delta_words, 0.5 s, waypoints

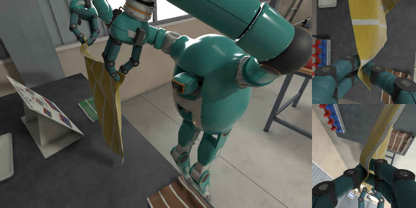R -238 174 602, 8 70 -71, 74 43 52, 0, tips 0 -4 146, 12 5 148, -12 4 147. L -107 204 422, -43 90 2, 75 35 56, 0, tips 0 6 146, 12 -4 148, -12 -3 147. Base. Camera 1513, -2 59 81, 100 4 0

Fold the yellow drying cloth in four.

R left 2 down 5 away 2 tipnear 2 ccw 3 tipright 2t500513494i500489495m500489495 L right 3 up 25 near 5 tipnear 8 ccw 2 tipright 1t500486493i500511495m500510495
